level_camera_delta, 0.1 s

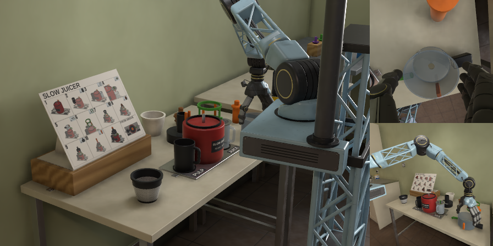R 332 880 2452, 0 100 -1, 83 0 55, 142, tips 0 -83 176, 30 82 179, 0 82 178, -30 82 178. Base. Camera 957, 0 35 94, 100 0 0

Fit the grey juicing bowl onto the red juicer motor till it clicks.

R501504500500500500482t500511500i500490500m500490500r500490500
